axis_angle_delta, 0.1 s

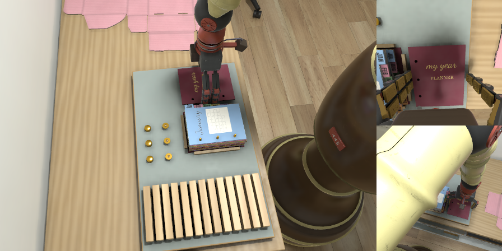R 462 -286 794, 0 1 -100, -18 -98 -1, 128. Base. Camera 670 167 1555, -14 -40 -91, -95 30 1

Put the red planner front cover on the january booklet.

position: 0.0 0.0 0.0; rotation: -0.90 -0.44 0.02 0.1; gripper: 11.6
base: 0.0 0.0 0.0
